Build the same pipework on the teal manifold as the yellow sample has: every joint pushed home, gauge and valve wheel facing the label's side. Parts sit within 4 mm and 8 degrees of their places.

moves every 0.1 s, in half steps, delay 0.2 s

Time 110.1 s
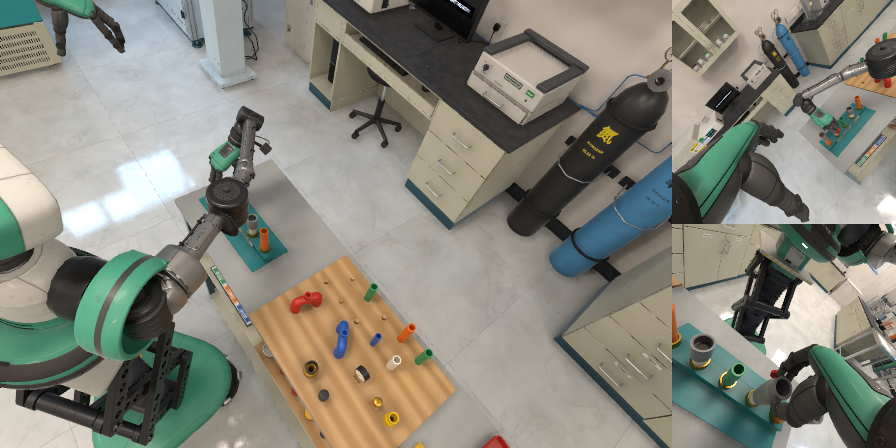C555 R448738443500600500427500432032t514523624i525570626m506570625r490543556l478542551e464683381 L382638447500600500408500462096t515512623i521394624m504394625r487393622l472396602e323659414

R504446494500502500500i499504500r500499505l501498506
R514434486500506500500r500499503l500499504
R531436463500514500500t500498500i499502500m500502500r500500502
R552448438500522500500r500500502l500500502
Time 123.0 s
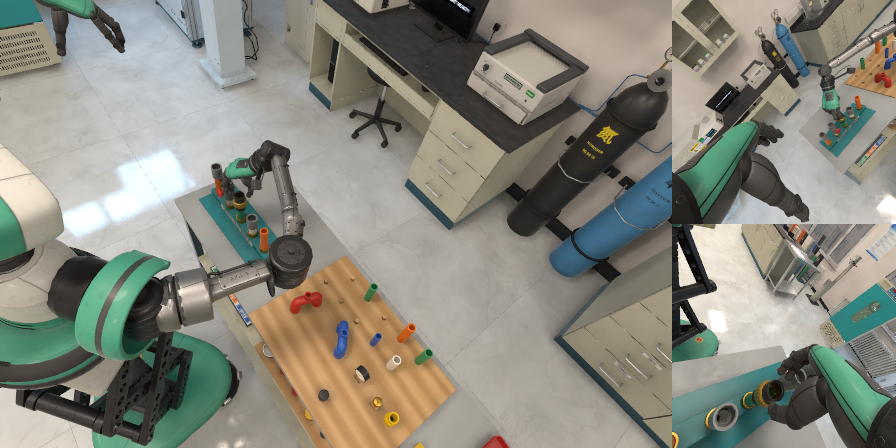C555 R460728428499600501402498521042t516518625i524576626m507575625r490541560l478540555e502682345 L382638447500600500408500462096t515512623i521394624m504394625r487393622l472396602e323659414

R562444440500522500500r500500502e530476421
R576474426498528500500t499500500r500500502l500500502e529484403
R584498419498532502500r500500502
R584510419498534502500r500500502l501500502
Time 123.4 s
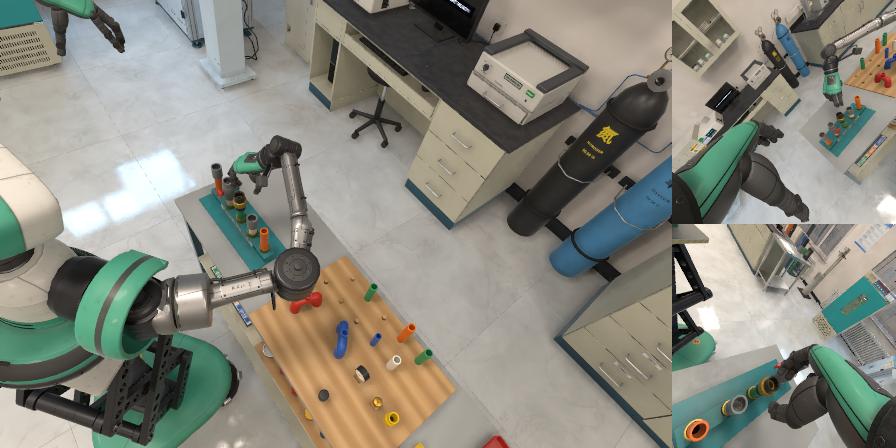C555 R471717418499600501406499535040t515520625i524575626m507575625r490541564l478540557e507677330 L382638447500600500408500462096t515512623i521394624m504394625r487393622l472396602e323659414

R581518417498536500500l501499502
R579518417498536500500l501499502
R577520418500536500500
R577522418500538500500
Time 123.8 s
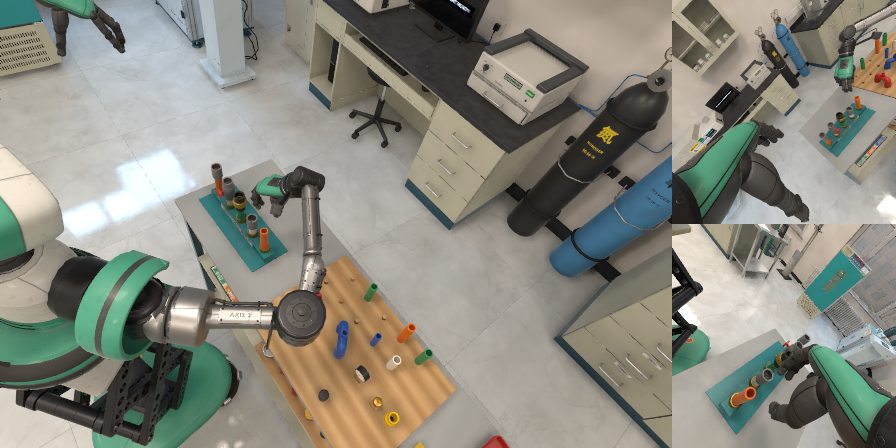C555 R488719401499600501418499557040t515520625i524575626m507575625r490541566l479539559e509677306 L383638447500600500408500462096t515512623i521394624m504394625r487393622l472396602e323659414

R575524418498540500500
R574524420498540500500e469494407
R570524422498538500500e465496415
R570522422500538500500e462494421
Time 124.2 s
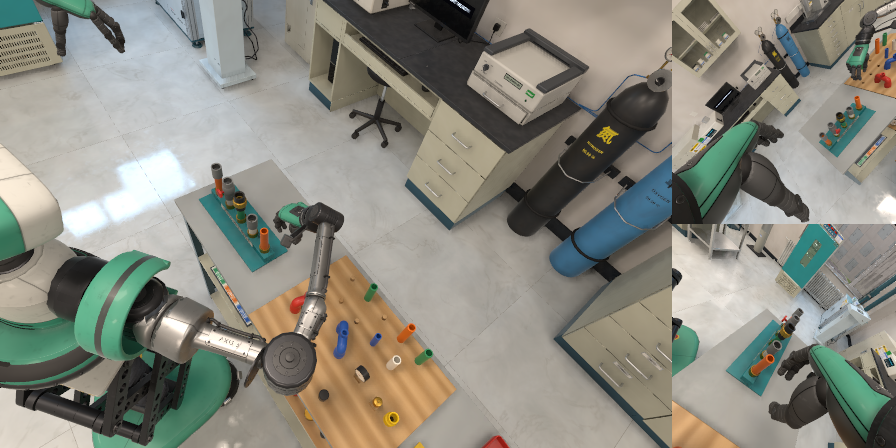C555 R503724384499600501436499577040t515520625i524575626m507575625r490541566l479539560e504676286 L382638447500600500408500462096t515512623i521394624m504394625r487393622l472396602e323659414

R568522420500538500500e460494429
R566524420498538498500
R566524422498540498500
R566524420498540500500
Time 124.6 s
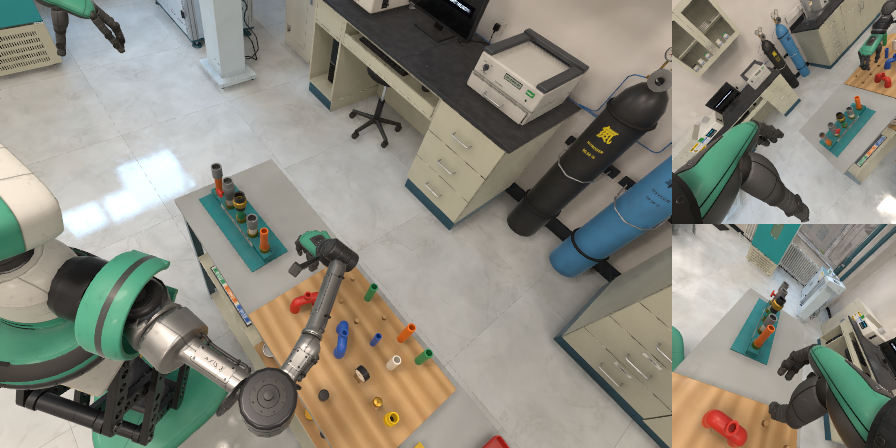C555 R517729368500600501459499591040t515520625i524575626m507575625r490541566l479539560e496675271 L382638447500600500408500462096t515512623i521394624m504394625r487393622l472396602e323659414

R564522420500540500500
R564524420500538500500
R563524418500538500500
R563524416498538500500
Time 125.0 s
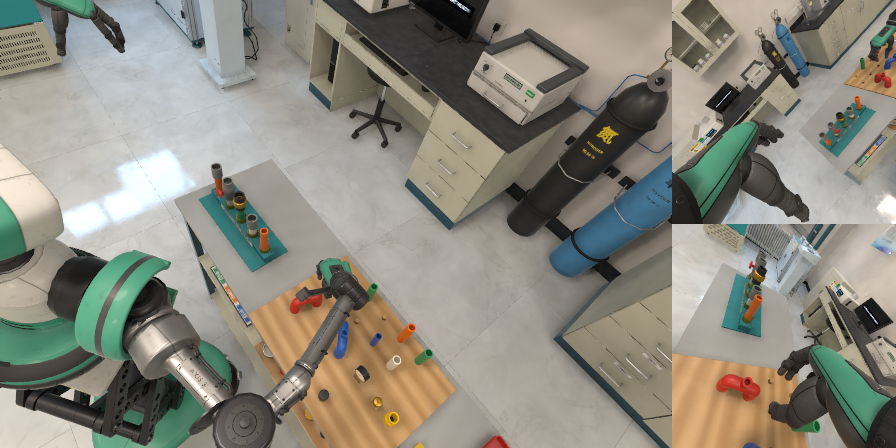C555 R530734352500600501486499599040t515520625i524575626m507575625r490541566l479539560e488673262 L382638447500600500408500462096t515512623i521394624m504394625r487393622l472396602e323659414

R561524416498540500500
R561526416498540500500
R561526414500540500500
R563526410500538498500
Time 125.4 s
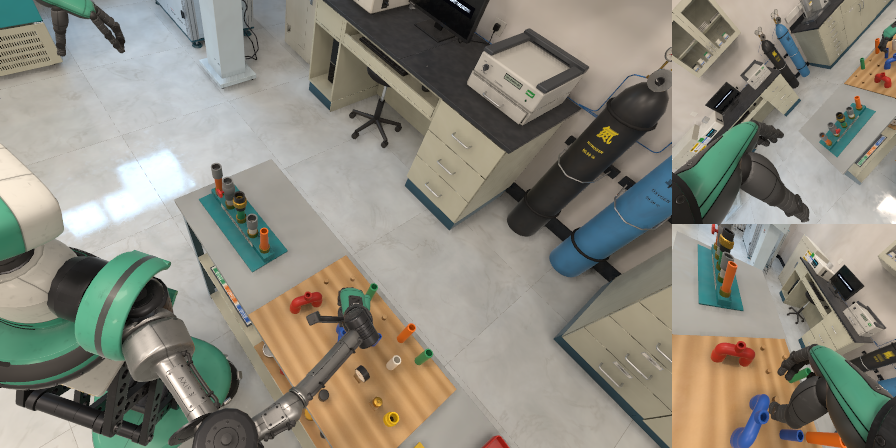C555 R543739335499600500514500599040t515520625i524575626m507575625r490541566l479539560e482672256 L382638447500600500408500462096t515512623i521394624m504394625r487393622l472396602e323659414

R563526408500538498500
R563528408498538500500
R563528406498538500500
R563526406498536500500
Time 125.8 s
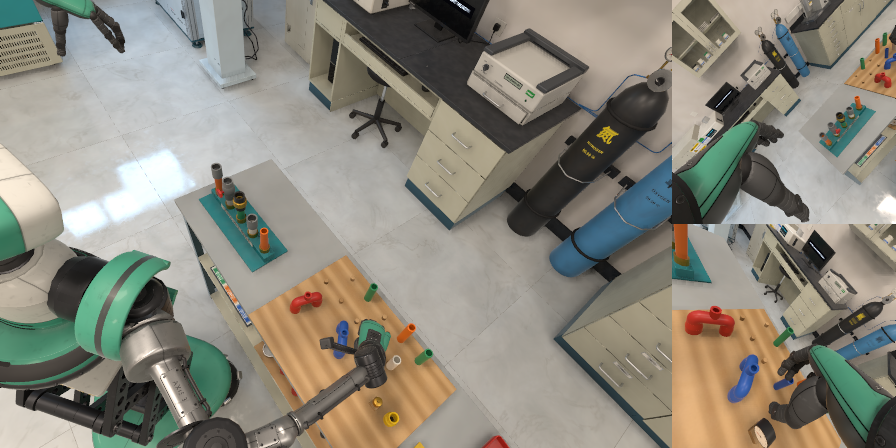C555 R556744316499600500540500592040t515520625i524575626m507575625r490541566l479539560e479674254 L382638447500600500408500462096t515512623i521394624m504394625r487393622l472396602e323659414

R559528406500536500500
R557528406500534498500
R555526410498530498500
R551524416498526500500
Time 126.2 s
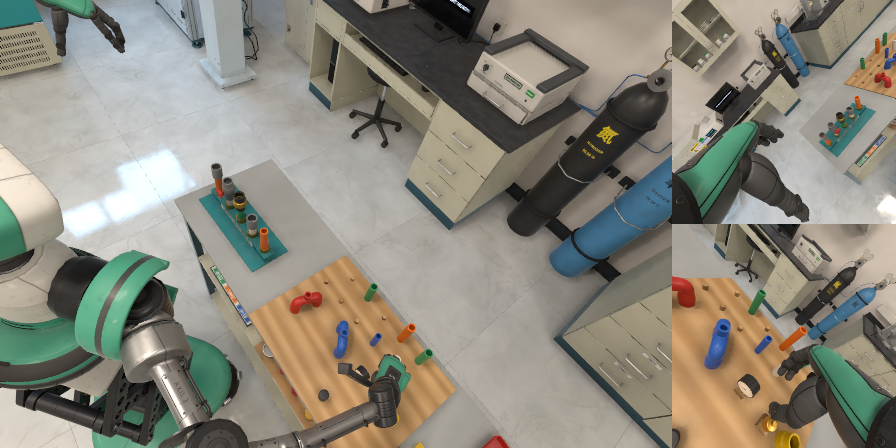C555 R570751295500600500564500577040t515520625i524575626m507575625r490541566l479539560e479677254 L382638447500600500408500462096t515512623i521394624m504394625r487393622l472396602e323659414

R544522429500522500500
R534518443500518498500
R521518467498510498500
R508520486
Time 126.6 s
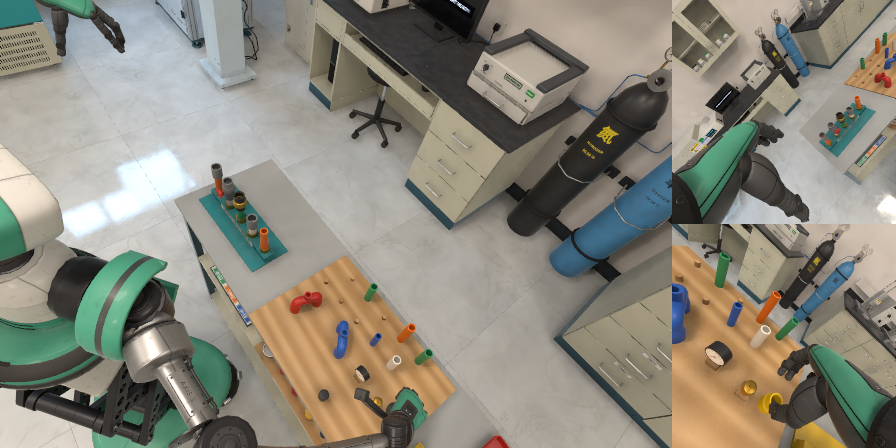C555 R577754282499600501574500568040t515520625i524575626m507575625r490541566l479539560e482682256 L383638447500600500408500462096t515512623i521394624m504394625r487393622l472396602e323659414

R502514496
R500506500
hold
hold
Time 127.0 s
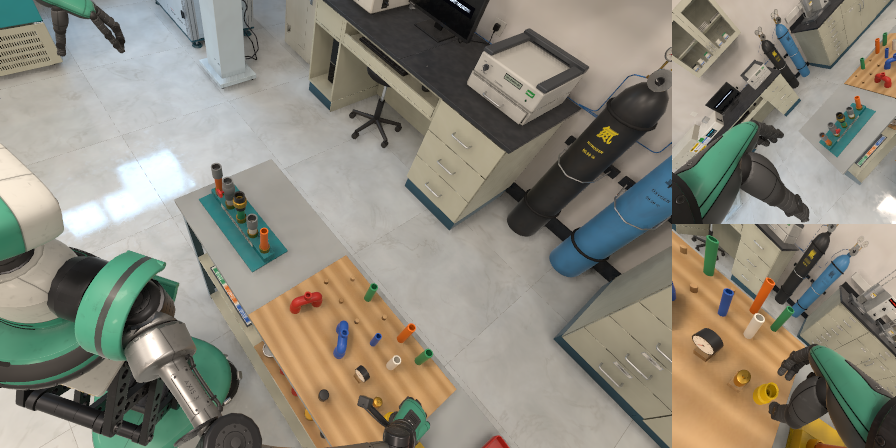C555 R579757280500600500575500566040t515520625i524575626m507575625r490541566l479539560e483684257 L382638447500600500408500462096t515512623i521394624m504394625r487393622l472396602e323659414

hold
R500508500
R500518502t500503500i500496500m500497500
R500526502502502500500t500506500i500494500m500495500
R500530500i500493500m500495500
R500528500t500505500i500493500m500495500
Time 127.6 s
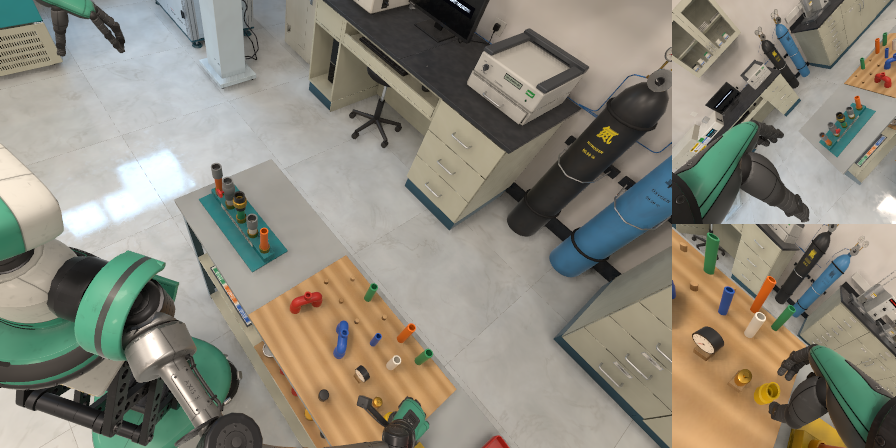C555 R579760280500600500575500566037t515521625i524572626m506573625r490541566l479539560e484685258 L382638447500600500408500462096t515512623i521394624m504394625r487393622l472396602e323659414

R500522502t500505500i500493500m500495500
R500512500t500505500i500493500m500495500
R498506498t500500499i500498499m500495500
Ri500499499m500495500
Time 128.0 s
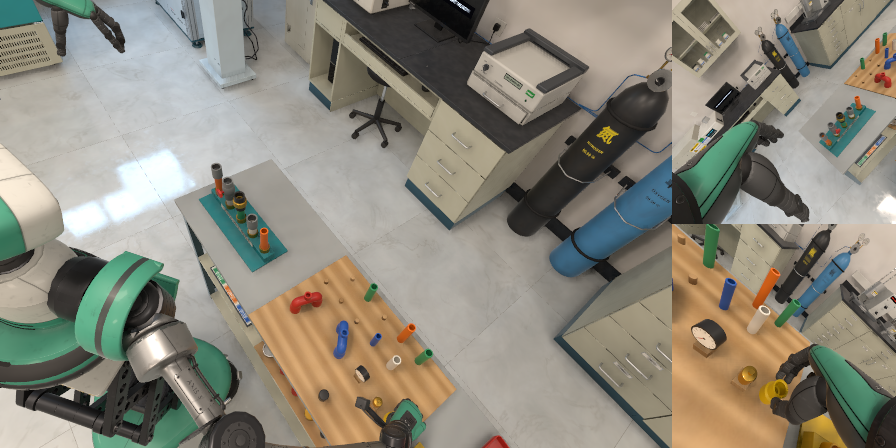C555 R579765281500600500575500566024t515527625i524564626m506567625r490541566l479539560e484688259 L382638447500600500408500462096t515512623i521394624m504394625r487393622l472396602e323659414

Rt501506499i499495499m500499500
Rt501512498i499494499m500499499r500500498l500500498
Rt501513498i499494499r500500497l501500497
Rm500497498
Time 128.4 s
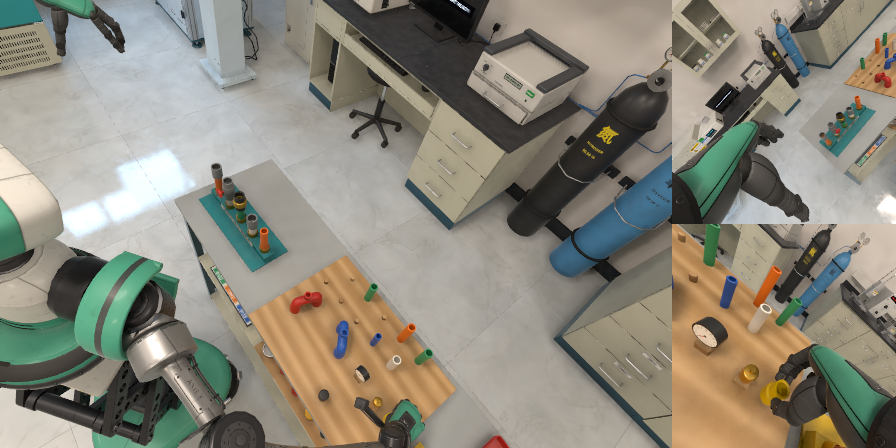C555 R578765280500600500575500566021t515527624i524563626m507564626r490541566l479539559e484688259 L382638447500600500408500462096t515512623i521394624m504394625r487393622l472396602e323659414

R500492500t501510498i499493498r500500497l501501497
R500476500r500500497
R500456504500498500500l500500498
R498438512t502511497r500500497l500500498
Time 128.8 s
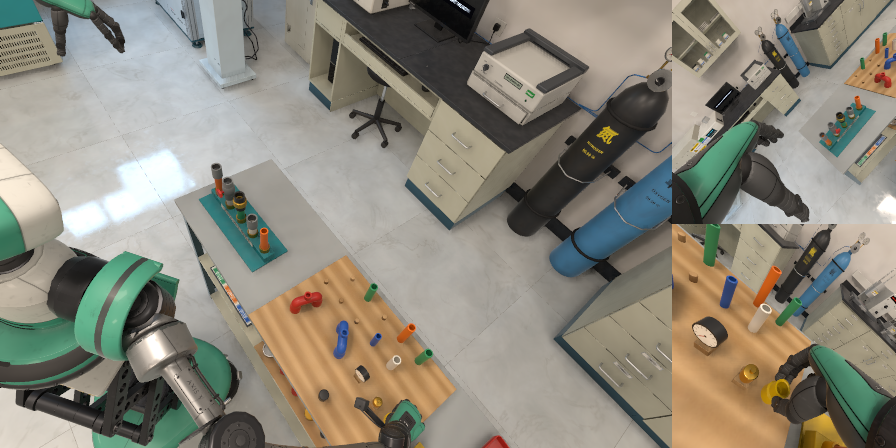C555 R578763280500600500575500566021t514528625i524563626m507565625r490540562l479540555e484687258 L383638447500600500408500462096t515512623i521394624m504394625r487393622l472396602e323659414

R495426530500494500500l500500498
R492420550500490500500m499496499r499500497l500501498
R486428574500484500500t502511497i499492498l500501498
R483444595500478500500t502513497r500501498
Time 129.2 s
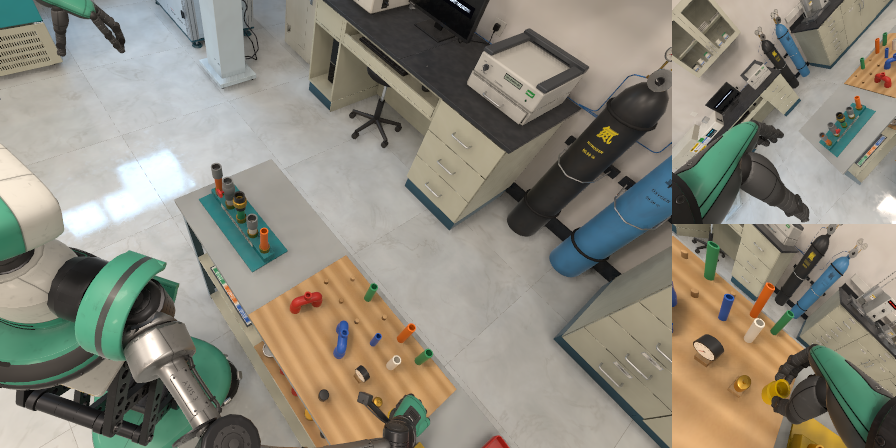C555 R578752284500600500573500568020t514528624i524563626m507565625r491540559l479540553e482680256 L382638447500600500408500462096t515512623i521394624m504394625r487393622l472396602e323659414

R477462607500474500500i499491497m500495498l500501499e514476512
R473472609500470502500i498491497e519478517
R467476609500468502500r500501499e519488517
R463478609502468500500e519496517
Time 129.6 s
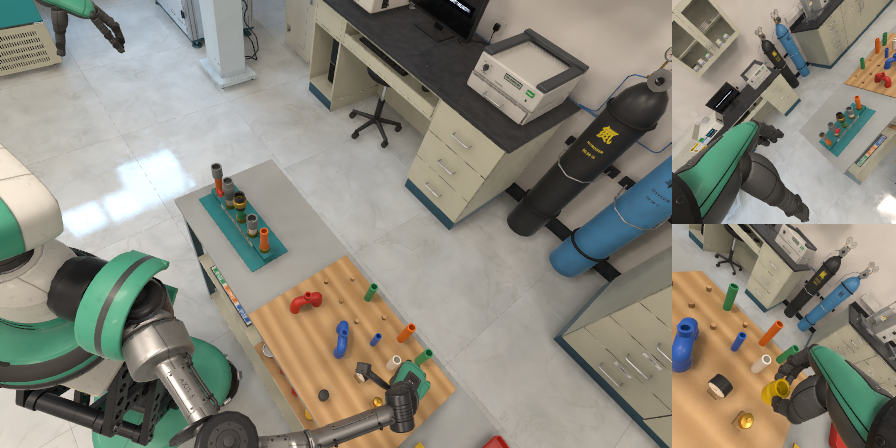C555 R574741303500600500562500578020t514528624i525562626m506564625r490541557l479541551e484674258 L382638447500600500408500462096t515512623i521394624m504394625r487393622l472396602e323659414

R461478607502466500500
R457480603500464500500r499501499
R451480604500462500500
R447480602502462500500
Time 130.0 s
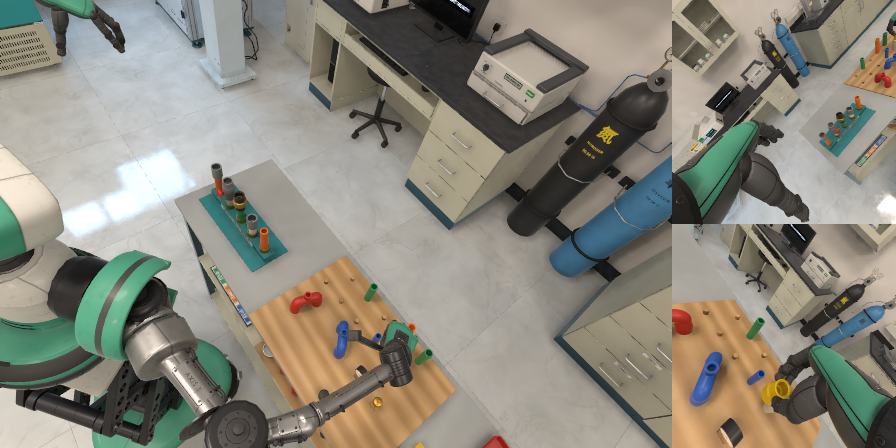C555 R567737325500600500542500591020t514528625i524562626m506564625r490542557l478541551e488673262 L382638447500600500408500462096t515512623i521394624m504394625r487393622l472396602e323659414

R443480598502462502500
R441480594500462502500
R437482590500462500500
R433482586500460500500
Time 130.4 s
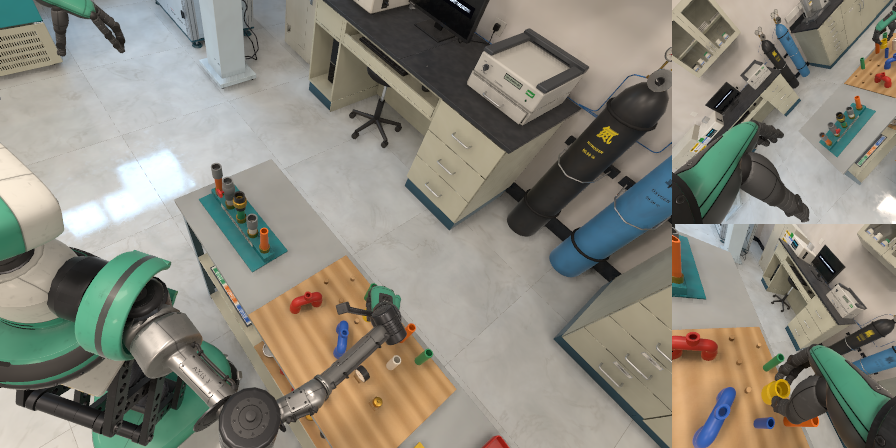C555 R556733346500600500516500599020t514528625i524562626m506564625r490542556l478541551e493673268 L382638447500600500408500462096t515512623i521394624m504394625r487393622l472396602e323659414

R429482584500460500500
R427482582500462502500
R420484579500462502500
R416484577502462500500
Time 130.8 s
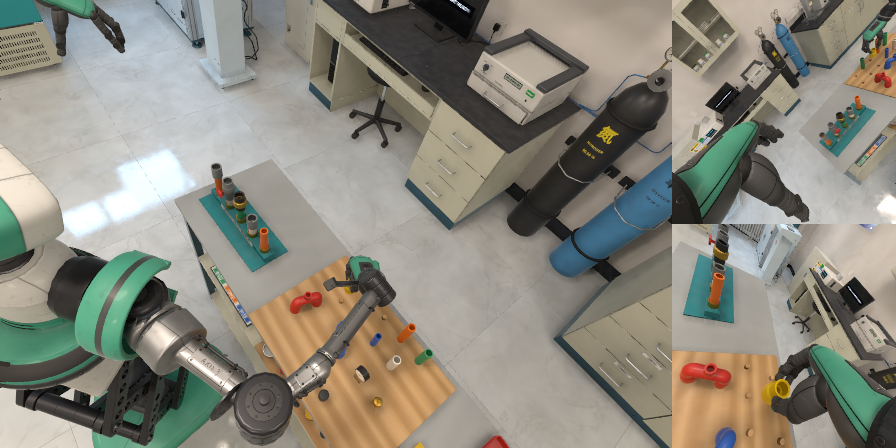C555 R542730363500600499489501599020t514528625i524562626m506564625r490542556l478541551e498674275 L382638447500600500408500462096t515512623i521394624m504394625r487393622l472396602e323659414

R414484573502462500500
R410484569500462500500
R406486567500464500500
R404488563500466502500
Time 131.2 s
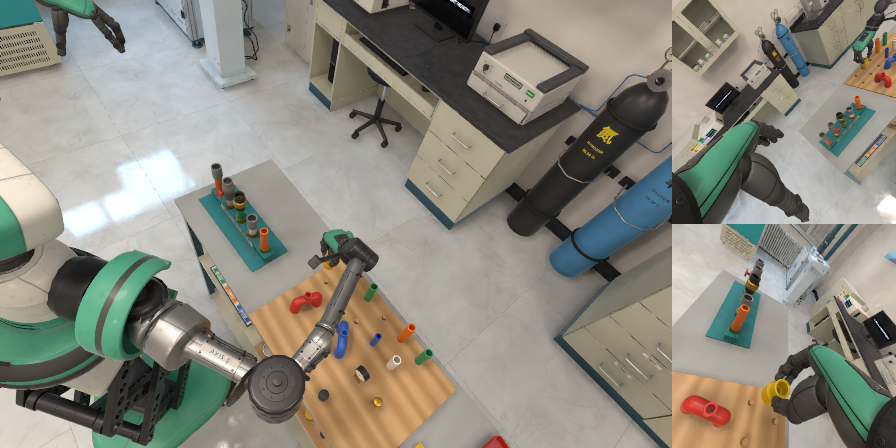C555 R525727379500600500463500593020t514528625i524562626m506564625r490542556l478541551e503675283 L382638447500600500408500462096t515512623i521394624m504394625r487393622l472396602e323659414

R402490559500468502500
R398494555500468500500
R397498549500470500500t503514497
R403502545500474502500
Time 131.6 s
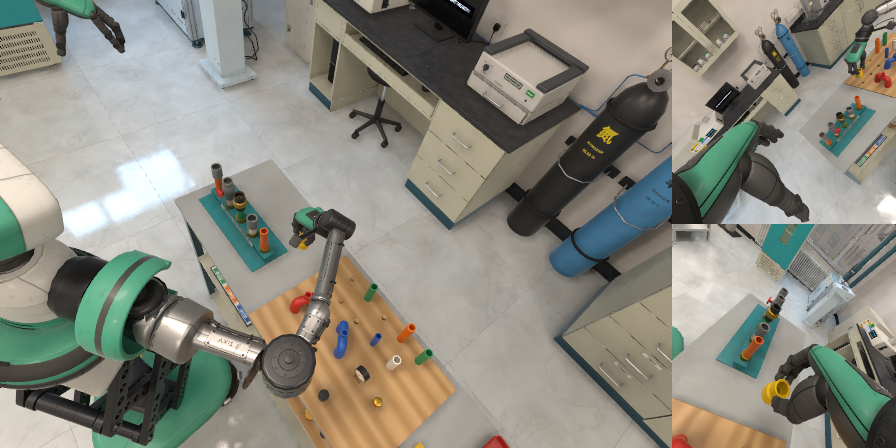C555 R502725393500600499439500579020t514528625i524562626m506564625r490542556l478541551e507676293 L382638447500600500408500462096t515512623i521394624m504394625r487393622l472396602e323659414

R415506537500480502500
R429510528502484500500
R451516520502490500500
R472520511
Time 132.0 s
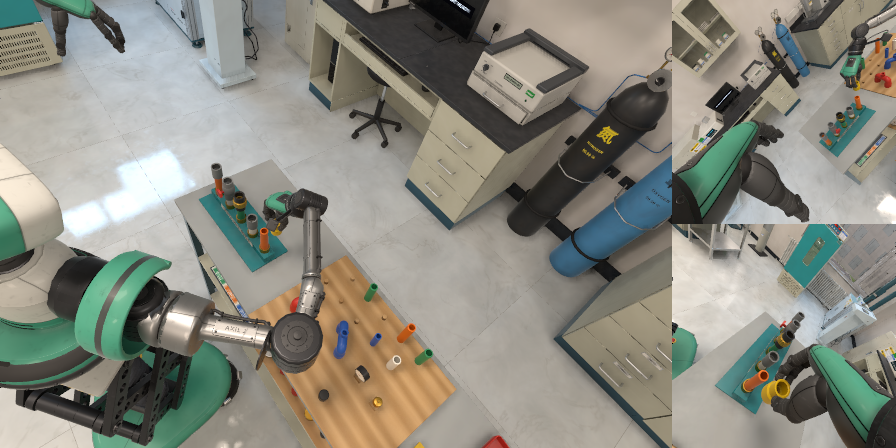C555 R486726400499600499428500570020t515528625i524563626m506564625r490542556l478541551e509678303 L382638447500600500408500462096t515512623i521394624m504394625r487393622l472396602e323659414

R488518502500498500500
hold
hold
hold
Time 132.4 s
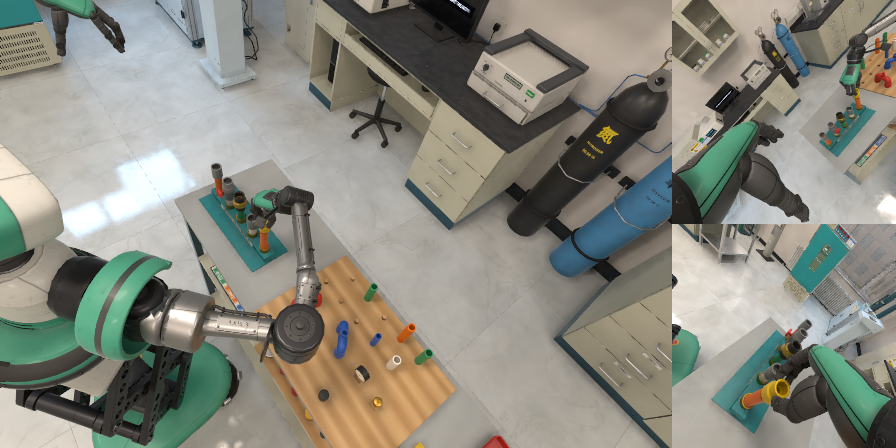C555 R481729402500600499426500567020t515528625i524563626m506564625r490542556l478541551e509679305 L382638447500600500408500462096t515512623i521394624m504394625r487393622l472396602e323659414

R500500500500500502500
R500504502498500502500
R500506502494500502500
R500506500494500502500
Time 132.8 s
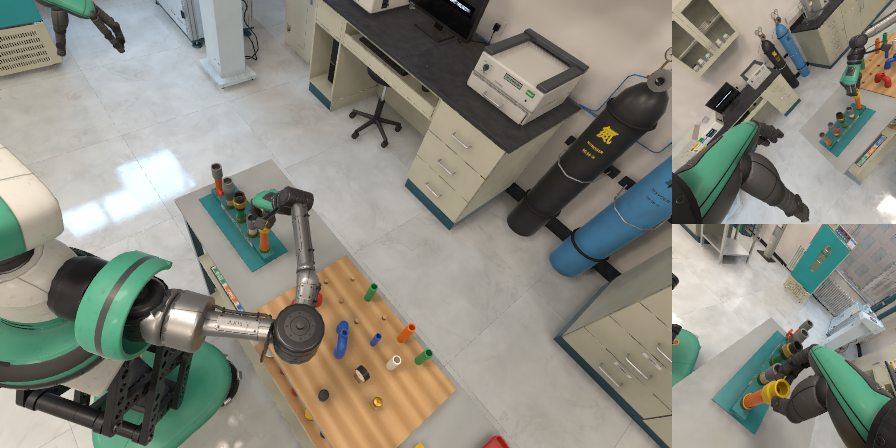C555 R481730402499600499426500567020t515528625i524563626m506564625r490542556l478541551e509679305 L382638447500600500408500462096t515512623i521394624m504394625r487393622l472396602e323659414

R500508500496500502500
R500510500
R500510500
R500510498
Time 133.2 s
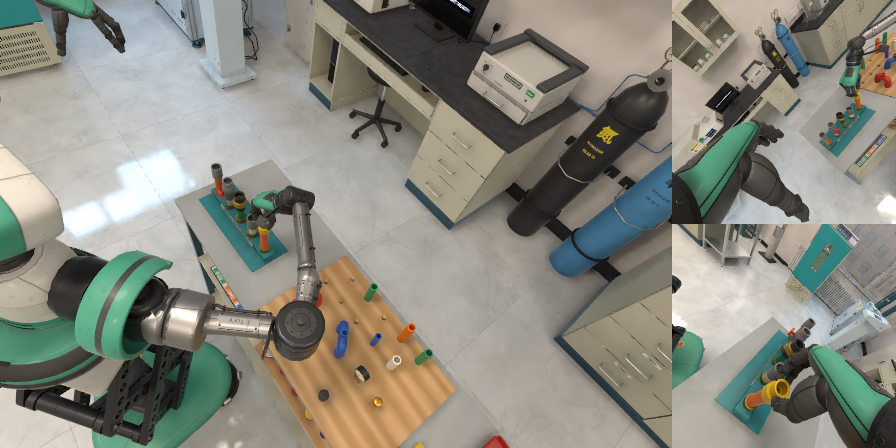C555 R481731402498600496426501567020t515528625i524563626m506564625r490542556l478541551e509679307 L382638447500600500408500462096t515512623i521394624m504394625r487393622l472396602e323659414

R500510500
R500512500
R500512500
R498510500
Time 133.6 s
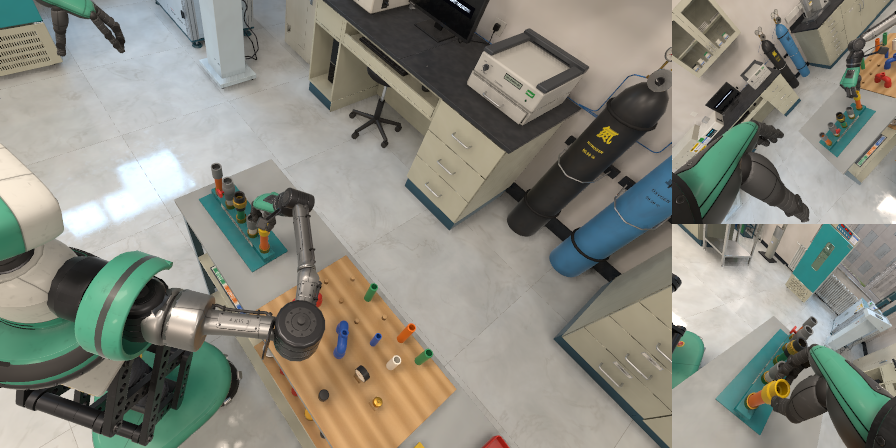C555 R481734402498600496426501567020t515528625i524563626m506564625r490542556l478541551e509680307 L382638447500600500408500462096t515512623i521394624m504394625r487393622l472396602e323659414

R498510500
R500510500
R500512498
R500512500
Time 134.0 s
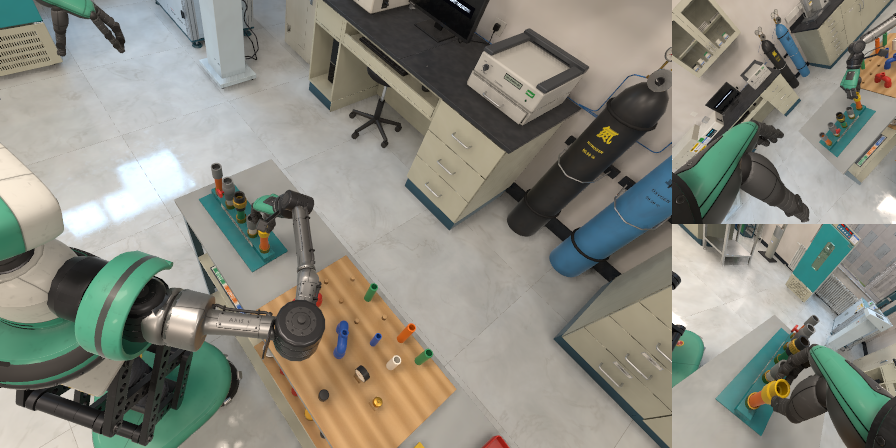C555 R481736402498600496426501567020t515528625i524563626m506564625r490542556l478541551e509680307 L382638447500600500408500462096t515512623i521394624m504394625r487393622l472396602e323659414

R500508500
R500500500
Rt502514496m500497499
R500500500
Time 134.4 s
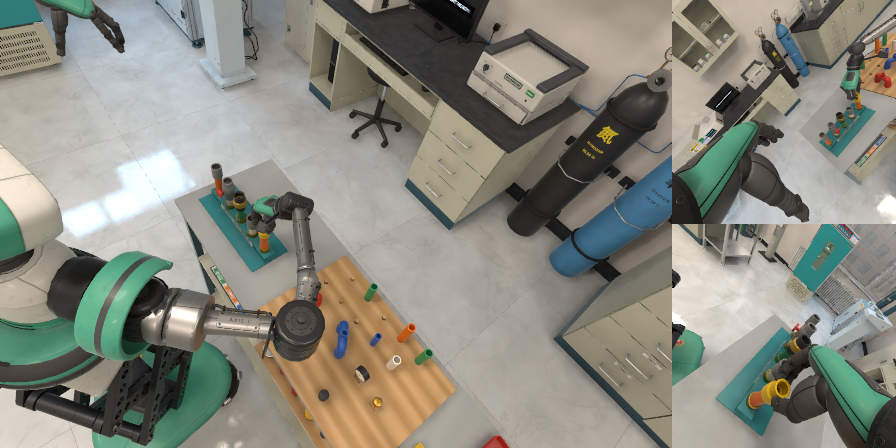C555 R481737402498600496426501567020t515528625i524562626m506564625r490542556l478541551e509680307 L382638447500600500408500462096t515512623i521394624m504394625r487393622l472396602e323659414

hold
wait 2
R500498500t501512497
Rt501505499i499496499m500498500
Rt500499500i500501500m500501500
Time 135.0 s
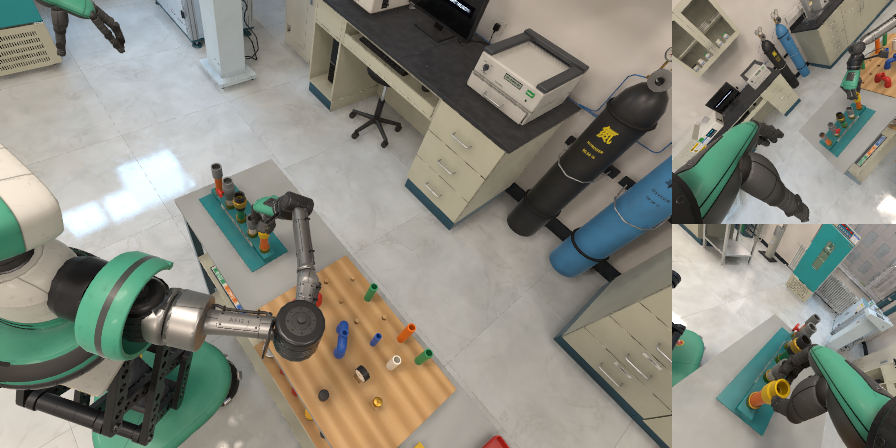C555 R481737402498600496426501567020t515528625i524563626m506564625r490542556l478541551e509680307 L382638447500600500408500462096t515512623i521394624m504394625r487393622l472396602e323659414

hold
Rt500499500i500502500m500502500
R500496500t500498500i500502500m500502500
R500482500t500496500i500504500m500504500
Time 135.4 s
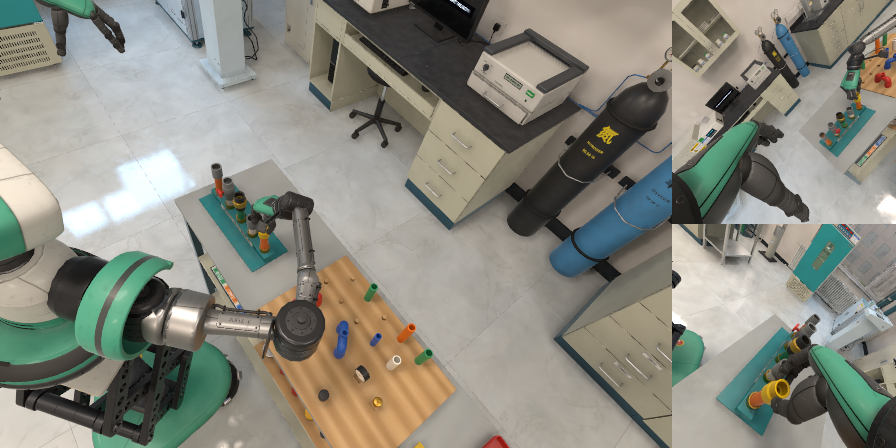C555 R481737402498600496426501567024t514526625i524565626m506566625r490542556l478541551e509680307 L382638447500600500408500462096t515512623i521394624m504394625r487393622l472396602e323659414

R500464498t501493500i500509500m500507500r500500503l500499502
R504444494500502500500t501495499i500507499m500505500r500499504l500498505
R512426490500504500500r500498507l500499504
R529418475500510500500r500500504
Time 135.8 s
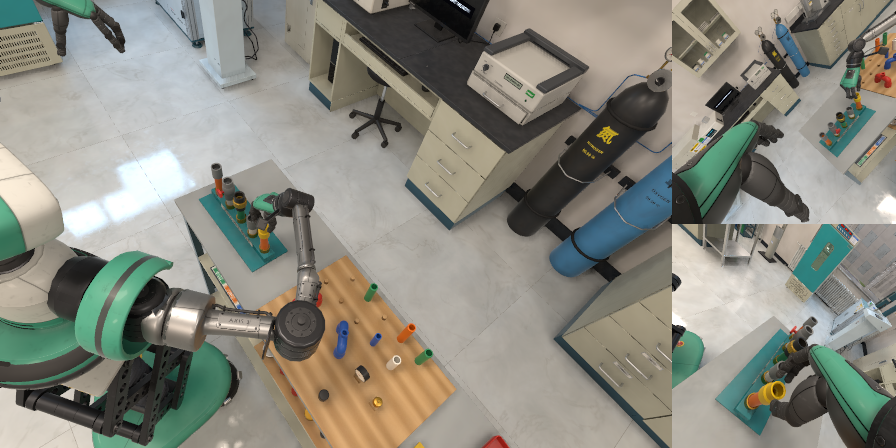C555 R481730402498600496426501567036t515521625i524572626m506572625r490542559l478540553e509679306 L382638447500600500408500462096t515512623i521394624m504394625r487393622l472396602e323659414

R549422456500516500500t500501500r500501503l501500502
R570448438500524500500r500500502
R584480425500528500500r500500502l500500502
R590506421500532500500l500500502
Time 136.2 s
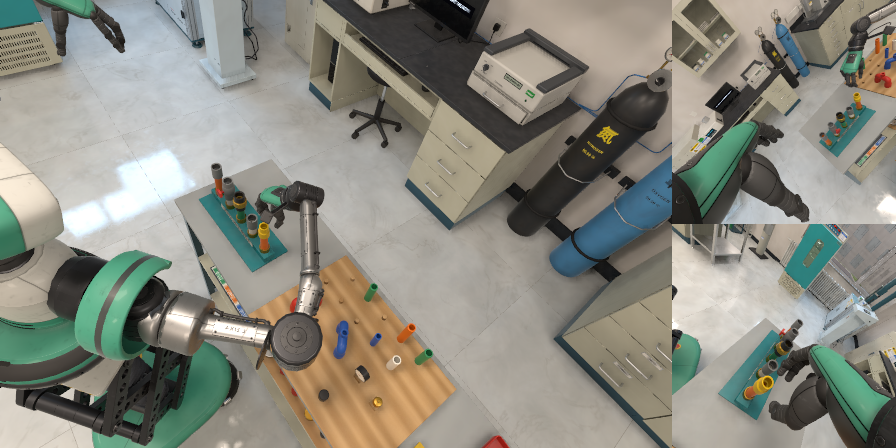C555 R490716394498600497434501575037t515521624i524573625m506573625r490542563l479540557e507676296 L382638447500600500408500462096t515512623i521394624m504394625r487393622l472396602e323659414

R590518423500536500500r500499501e467492417
R590526423498538500500r500499501e466494427
R590528425500538498500
R588532423500540498500r500500501l501499501
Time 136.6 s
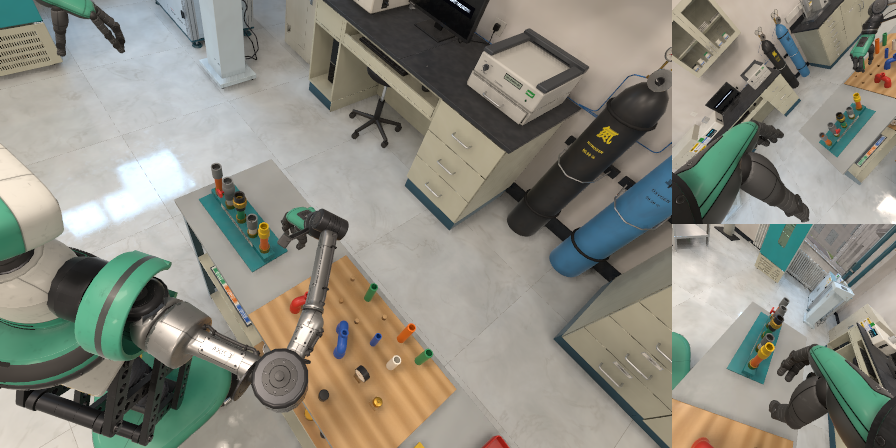C555 R508718378497600498454500589037t515521624i524573625m506573625r490541565l478540559e501674279 L382638447500600500408500462096t515512623i521394624m504394625r487393622l472396602e323659414

R588532425500540498500
R588534425500540498500
R588534425500540498500
R586536425500540498500
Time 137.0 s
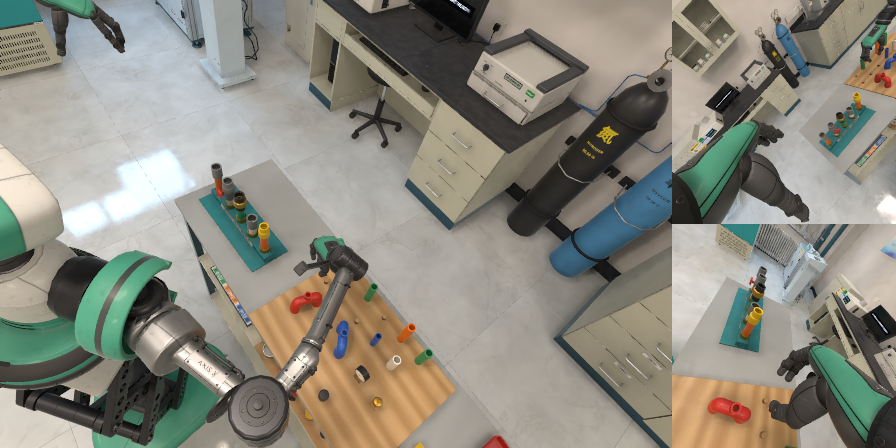C555 R526725363497600499480501598037t515521624i524573625m506573625r490541566l479539560e494671268 L382638447500600500408500462096t515512623i521394624m504394625r487393622l472396602e323659414

R586536425500540498500
R586536425500540498500
R586536425500540498500
R586536425500540498500
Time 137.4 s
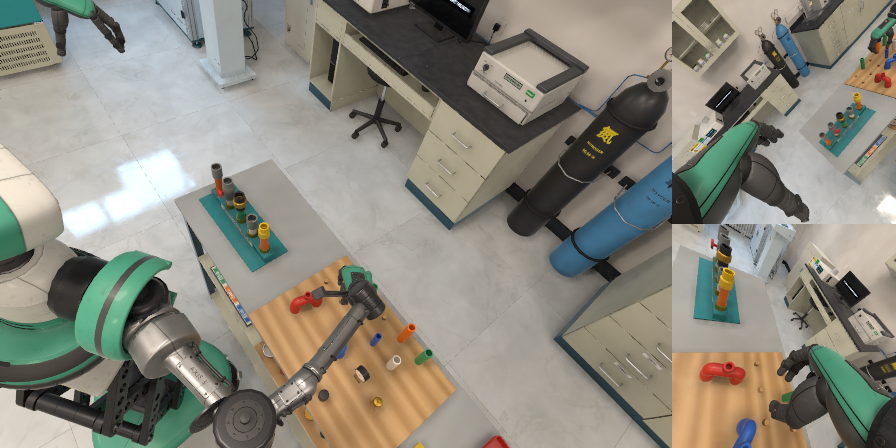C555 R544732348498600500509501600037t515521624i524573625m506573625r490541566l479539560e489671264 L382638447500600500408500462096t515512623i521394624m504394625r487393622l472396602e323659414

R586536427500538498500
R586538427498536498500
R586538429498534498500
R584536431500530496500
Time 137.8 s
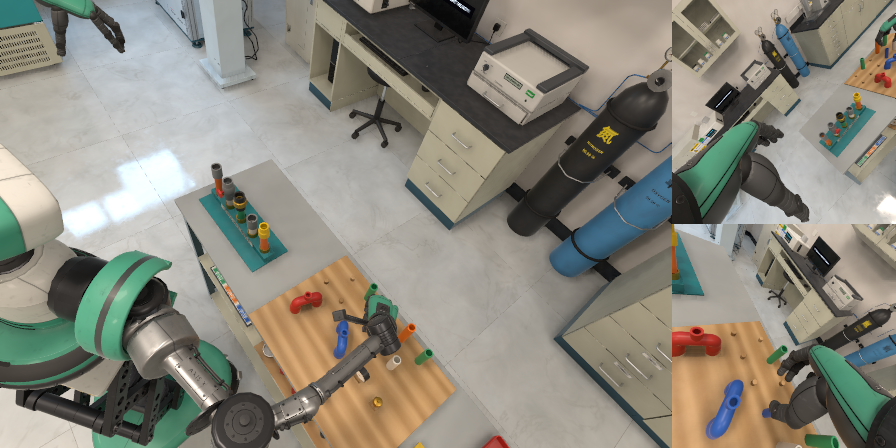C555 R562740333498600500535501594037t515521624i524573625m506573625r490541566l479539560e489672263 L382638447500600500408500462096t515512623i521394624m504394625r487393622l472396602e323659414

R578532436500528496500
R566526444500524498500
R553520456498518498500
R533520473
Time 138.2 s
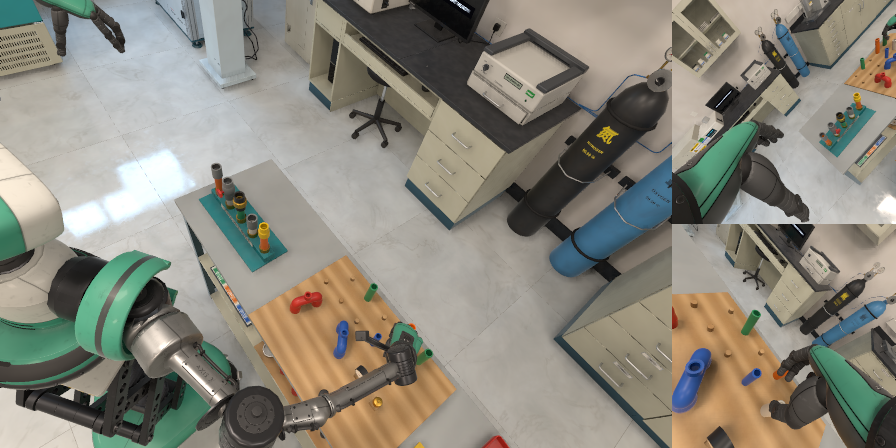C555 R577747319499600500553500585037t515521624i524573625m506573625r490541566l479539560e493676267 L383638447500600500408500462096t515512623i521394624m504394625r487393622l472396602e323659414

R516522490500504498500
R504516498
hold
hold
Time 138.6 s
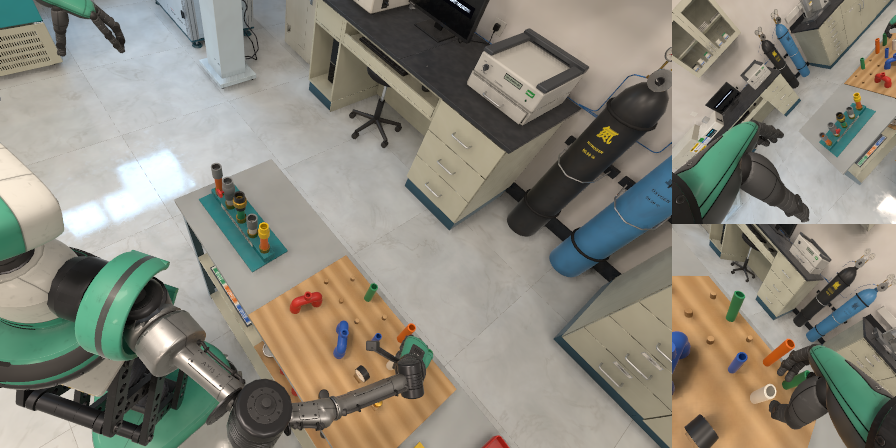C555 R582751315500600500557500582037t515521624i524573625m506573625r490541566l479539560e495678269 L382638447500600500408500462096t515512623i521394624m504394625r487393622l472396602e323659414

hold
R500510502
R500522504t500502500i499498500m500498500
R500532504t500504500i499496500m500496500
R500538502498500502500m500496500
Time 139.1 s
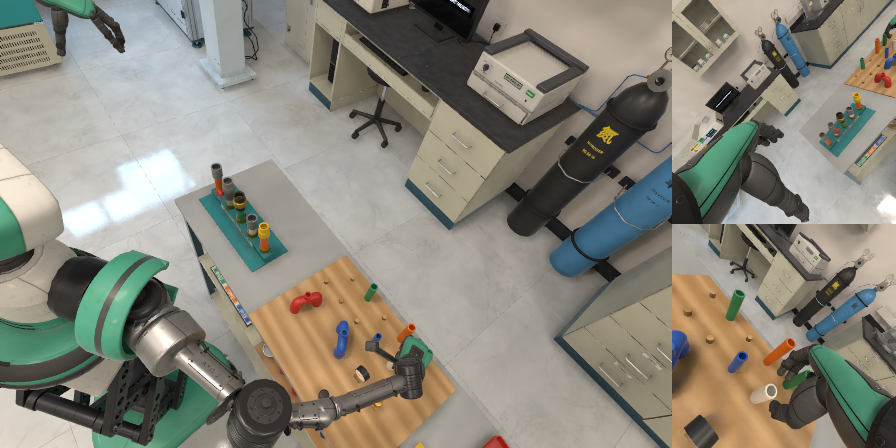C555 R582752316500600500557500582037t515521624i524573625m506572625r490541566l479539560e495679270 L382638447500600500408500462096t515512623i521394624m504394625r487393622l472396602e323659414

R500534500t500503500i500496500m500496500
R500526500t500503500i500496500m500496500
R498516498t499503500i500496500m500496500
R498508500t499503500i500496500m500496500
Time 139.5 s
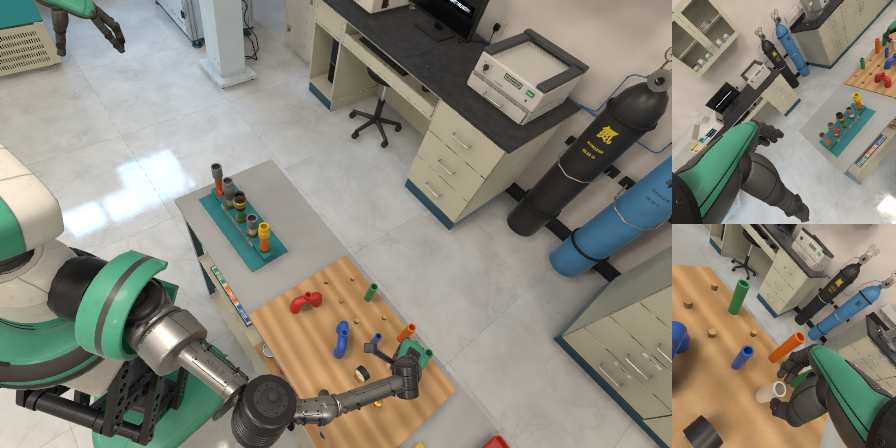C555 R582760316499600499557501582026t516526624i523568625m506567625r490541566l479539560e496681272 L383638447500600500408500462096t515512623i521394624m504394625r487393622l472396602e323659414

Rt500503500i500496500m500496500
Rt500503500i500496500m500496500
Rt500499500i500496500m500498500
R500500500t500502500i500499500
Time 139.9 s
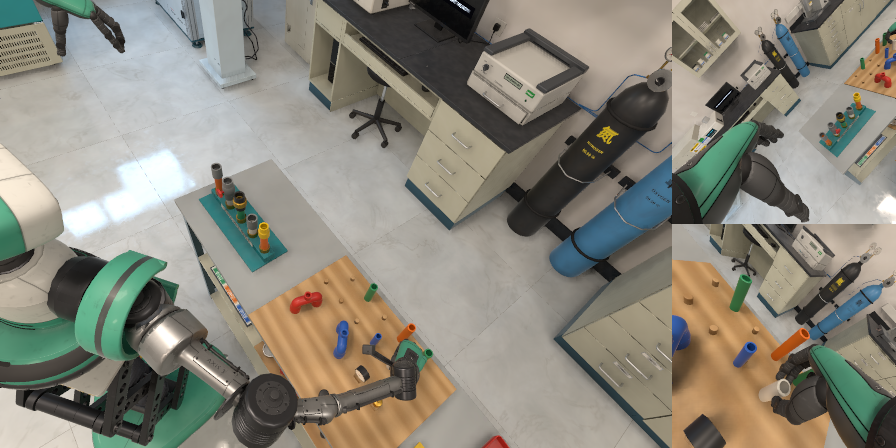C555 R582761316499600499557501582020t515528624i523564625m506563625r490541566l479539560e497682272 L382638447500600500408500462096t515512623i521394624m504394625r487393622l472396602e323659414

Rt501508498i500499499m500498499r500500498l500500499
R500490500t501513497i499497499m500496498r500500497l501500497
R500474500t501512497i499496499m500495498
R498452502t501511497i499494498m500494497r500500497l501500497
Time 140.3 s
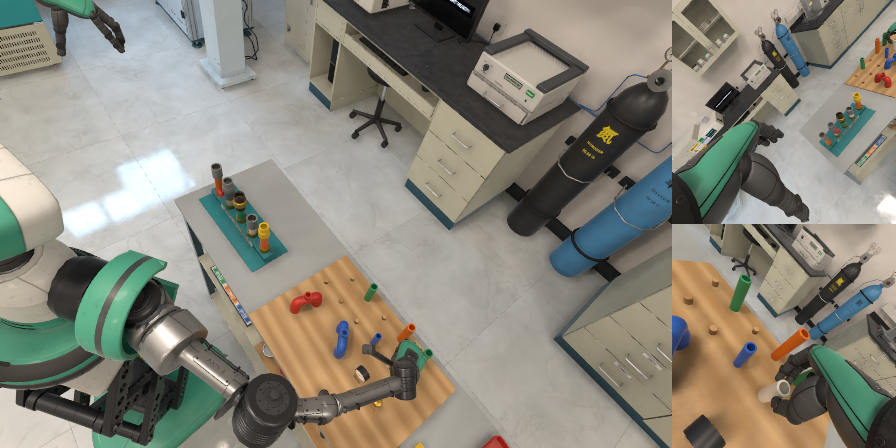C555 R582761316499600499557501582019t515529624i524563625m506562625r490541565l479539559e496681272 L382638447500600500408500462096t515512623i521394624m504394625r487393622l472396602e323659414

R494432504500498500500i499493498r500500497l501500497
R488414512500496500500
R481400523500496500500t501511497m500494498r500500497l500500498
R467404541500492500500
